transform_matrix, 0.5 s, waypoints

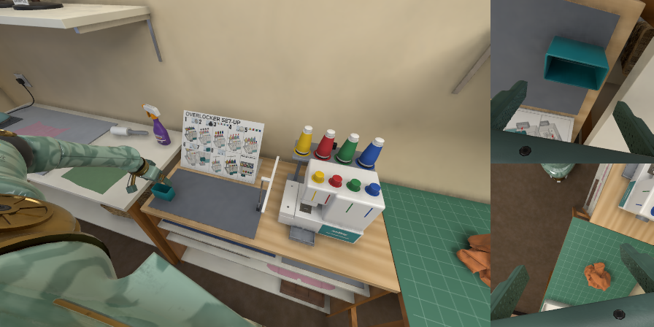R 339 -321 659, 1 0 -100, 70 71 0, 110. L 365 623 120, 33 8 -94, -21 98 1, 104. Base. Head 30 45. Camera 104 41 731, 62 35 -70, 50 -87 0
right matrix: -0.710 0.705 0.006 0.339 0.705 0.710 -0.001 -0.321 -0.005 0.003 -1.000 0.659; gripper: 0.110
left matrix: -0.921 -0.213 0.325 0.365 -0.199 0.977 0.076 0.623 -0.334 0.005 -0.943 0.120; gripper: 0.104
base: 0.000 0.000 0.000
head: 0.519 0.779

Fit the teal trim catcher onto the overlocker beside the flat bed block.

right matrix: -0.710 0.705 0.006 0.339 0.705 0.710 -0.001 -0.321 -0.005 0.004 -1.000 0.659
left matrix: -0.921 -0.213 0.325 0.364 -0.199 0.977 0.077 0.622 -0.334 0.006 -0.942 0.087
